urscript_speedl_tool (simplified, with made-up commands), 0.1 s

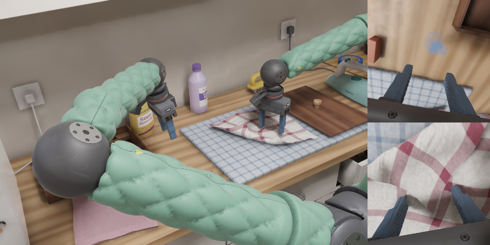R 264 687 1092, 1 100 -2, -72 2 69, 68. L -91 590 954, 15 99 8, -47 0 88, 50. Base. Camera 723, -4 51 86, 100 7 0

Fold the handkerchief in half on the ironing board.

right: speedl(in_tool([0.000, -0.002, 0.014, 0.00, 0.00, 0.00]), a=5)
right: rq_move(97)
left: speedl(in_tool([0.003, -0.003, -0.001, 0.00, 0.00, 0.00]), a=5)
left: rq_move(139)
set_base([0.000, 0.000, 0.00])
